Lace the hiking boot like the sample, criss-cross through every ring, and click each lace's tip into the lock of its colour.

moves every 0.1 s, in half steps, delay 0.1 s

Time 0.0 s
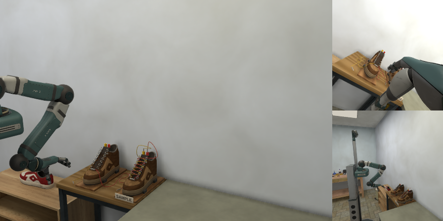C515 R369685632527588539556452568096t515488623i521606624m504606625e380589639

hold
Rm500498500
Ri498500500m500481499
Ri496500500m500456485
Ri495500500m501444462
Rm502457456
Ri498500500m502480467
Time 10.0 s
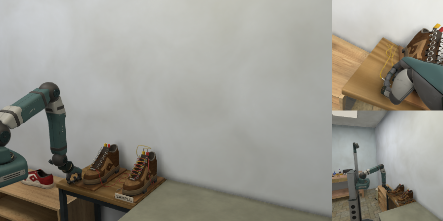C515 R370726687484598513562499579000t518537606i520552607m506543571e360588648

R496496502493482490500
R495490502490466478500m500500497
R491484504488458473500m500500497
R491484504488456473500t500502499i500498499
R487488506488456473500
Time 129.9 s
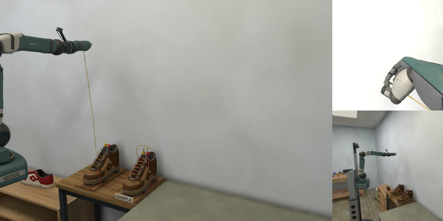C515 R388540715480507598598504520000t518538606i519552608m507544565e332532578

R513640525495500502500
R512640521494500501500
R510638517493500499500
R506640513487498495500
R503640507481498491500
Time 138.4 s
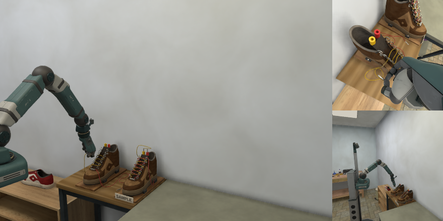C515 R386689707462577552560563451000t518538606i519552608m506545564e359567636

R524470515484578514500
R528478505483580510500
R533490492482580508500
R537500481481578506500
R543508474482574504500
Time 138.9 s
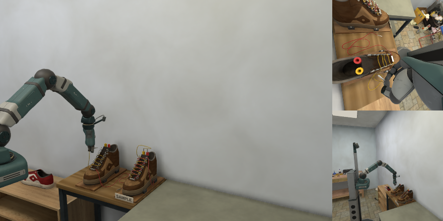C515 R395683709495583556502556417000t518538606i519552608m506545564e361571638

R546512475483564501500
R539518489489540500500
R528522503496516500500
R512516508
R503506503502500499500
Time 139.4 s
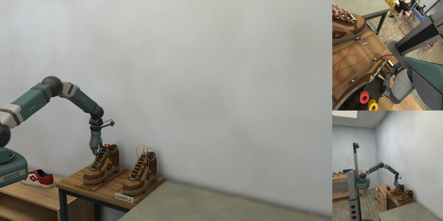C515 R405688705514588545469547417000t518538606i519552608m506545564e366580641

hold
hold
hold
hold
hold
R507498497500502500500
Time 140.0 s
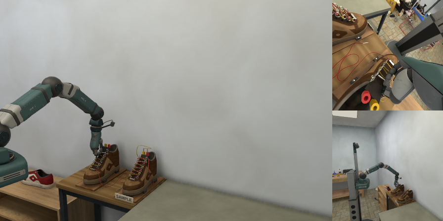C515 R405688705514588546469548418000t518538606i519552608m506545564e367580641

R515500495
R517502494500504500500
R517502494
R518502496500504500500
R516504497
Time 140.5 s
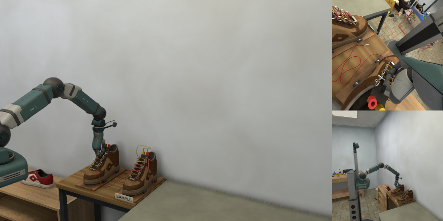C515 R409688704515588545467548419000t518538606i519552608m506545564e368581640

R510504498
R504500498
hold
Rt500502499i500497499m500499501
Rm500499502
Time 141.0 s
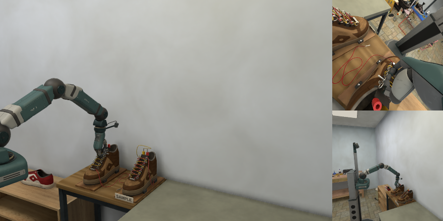C515 R411688704516588545466548419000t518538606i519552608m506545564e370582640

Rm500499503
hold
hold
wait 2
Rm500500501
Rt500501499i500500499m500500502
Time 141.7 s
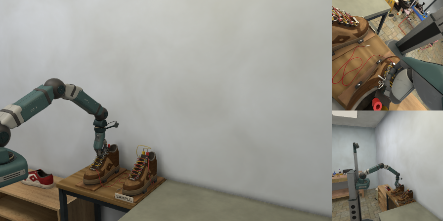C515 R411688704516588545466548419000t518538606i519552608m507544567e370582640

Rt500498500i499505499m500501503
Rt500495500i499508499m500501504
Ri499508500
hold
Ri500502500m500500502
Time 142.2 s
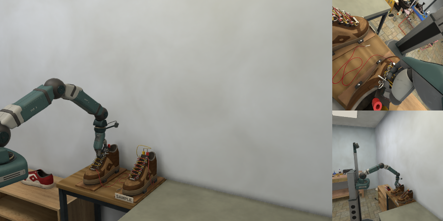C515 R411688704516588545466548419003t517534606i518560608m507544572e370582640

hold
hold
R501498502m500499501
R499496503
hold
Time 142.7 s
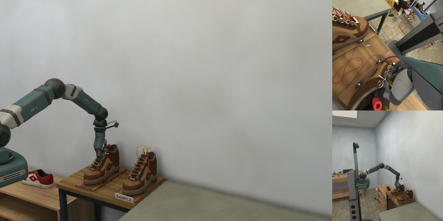C515 R411688704516588545466548419004t517533606i518561608m507544574e370582640

hold
hold
hold
hold
hold
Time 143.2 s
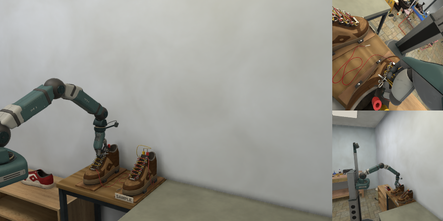C515 R411688704516588545466548419004t517533606i518561608m507543574e370582640

hold
R502482490498502501500
R505470482495502502500
R519484485490504507500
R533508492486506508500
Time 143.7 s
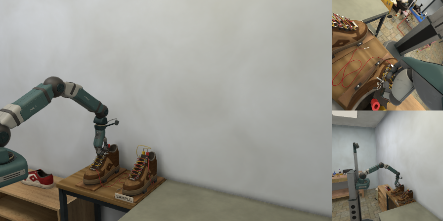C515 R412684702515589543464545418004t517533606i518561608m507543574e370580639

R528526503490504507500
R511528510
R501518506
R499506503
hold
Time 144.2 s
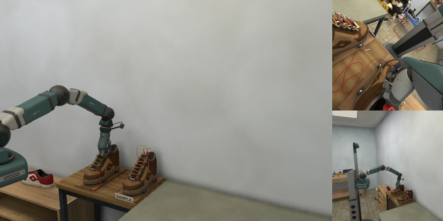C515 R416689702512592537461539416004t517533606i518561608m507543574e374591642

hold
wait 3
Rt500505500i500495500
hold
hold
Ri501495500
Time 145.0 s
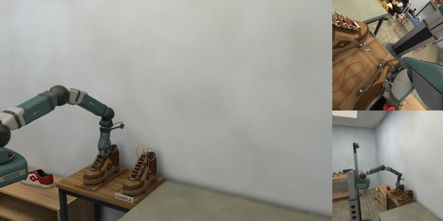C515 R416689702513592537461539417000t518536607i518558608m507543574e374591642

Ri501495500
Rt500502500
Rt500498500i499500500
Rt500500498i500499498m500500499
Rt500501498i500498498m500500497
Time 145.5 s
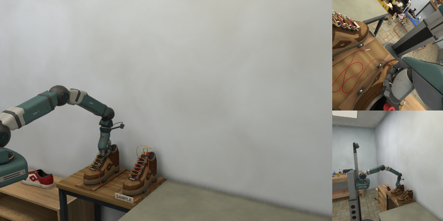C515 R416689702513592537461539417000t518537607i519553608m507543574e374591642

Rt500503498i501496498
Rm500500497
Rt500502500i500499500m500500497
Ri500499500m500500497
hold
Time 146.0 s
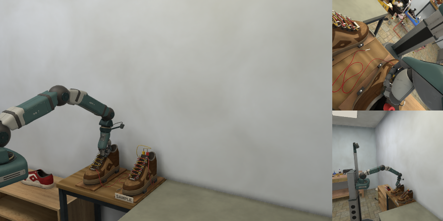C515 R416689702513592537461539417000t518537606i519551607m507544570e374591642

hold
R516498491500504500500
R531492482502506499500
R539474474509498496500
R536452468520488491500
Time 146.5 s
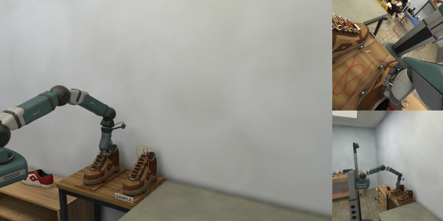C515 R419689700514592537459539418000t518537606i519552608m507543568e375590640

R522426466533474481500
R510408465542464472500
R505400463541458464500
R505402463537456461500
R507402466533458457500t500502499i500497499
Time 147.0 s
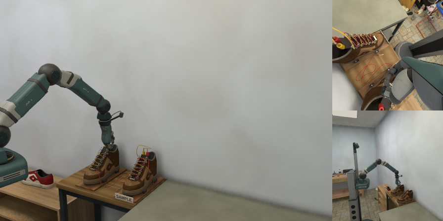C515 R425668693517573567491568428000t518537606i519552608m507543568e370560623

R508402470531460451500t500503499
R507404477527462448500m500501499
R507406486524464445500
R505408498520466443500t501502499
R503408507519468439500
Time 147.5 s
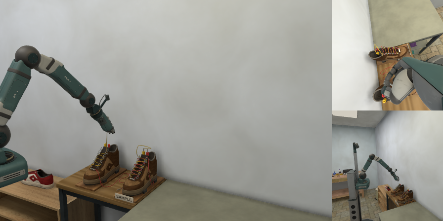C515 R427641687514544589548575455000t517538606i519551608m507544567e356542603

R504408514518472437500m500499501
R504406518518476437500
R503400521517480435500t500503499
R500394520515484436500i501497498m500500499
R498380516513488446500i501496498m500501498
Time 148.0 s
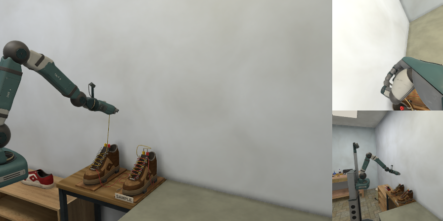C515 R428614690509522597591538482000t518538606i519551608m507543568e349537595

R499368513512494457500t501504498
R500362509510498474500m500501498
R500362504508500488500
R500362500508500494500t500503499i500497498
R500366500508500494500t500502499m500499501
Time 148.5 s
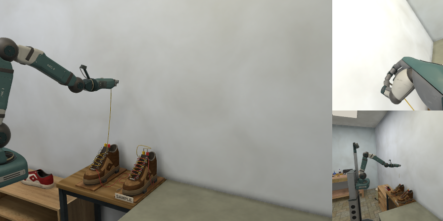C515 R427578693509511599599506490000t518538606i520551608m507545565e341533586

R500384500
R501404502504500498500t501503499
R500422500
R500434500
R502462499t500502499
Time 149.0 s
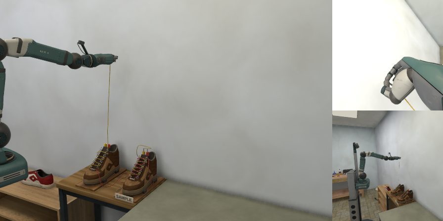C515 R427549693509506599599504490000t518538606i519551608m507544566e335532580

R502488499m499500501
hold
hold
hold
hold
